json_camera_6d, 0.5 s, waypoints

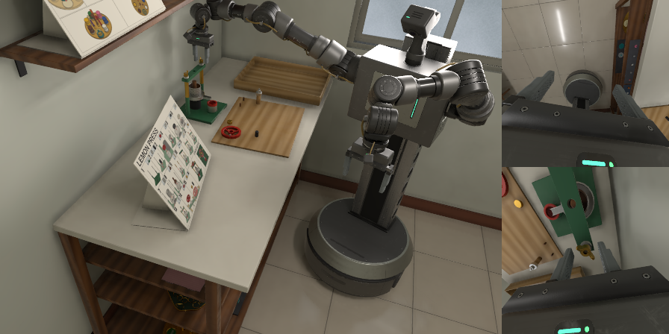R -228 -496 1859, -5 78 62, -92 -28 28, 46. L 341 38 1217, -5 78 62, -79 -41 46, 110. Base. Camera 1001, 5 -78 -62
{"right": {"position": [-0.228, -0.496, 1.859], "rotation": [-0.396, 0.558, -0.729, -0.917, -0.284, 0.281], "gripper": 0.046}, "left": {"position": [0.341, 0.038, 1.217], "rotation": [-0.613, 0.466, -0.639, -0.789, -0.413, 0.455], "gripper": 0.110}, "base": [0.000, 0.000, 0.000]}

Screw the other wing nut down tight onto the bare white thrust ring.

{"right": {"position": [-0.228, -0.495, 1.859], "rotation": [0.152, 0.619, -0.771, -0.987, 0.053, -0.152], "gripper": 0.007}, "left": {"position": [0.340, 0.038, 1.218], "rotation": [-0.613, 0.466, -0.639, -0.789, -0.413, 0.455], "gripper": 0.110}, "base": [0.000, 0.000, 0.000]}
